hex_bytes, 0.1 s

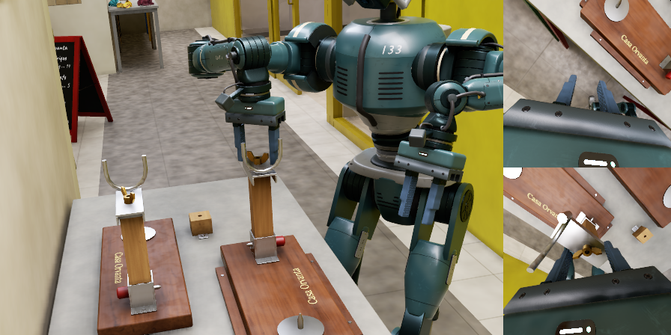R -13 406 1178, 0 100 0, -89 0 46, 62. L 263 470 1001, -27 94 -22, -63 0 77, 40. Base. Camera 1477, -2 34 94, 100 6 0

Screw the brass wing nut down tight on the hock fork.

8008008007FF8015BA700800800800800800800A3F800800800
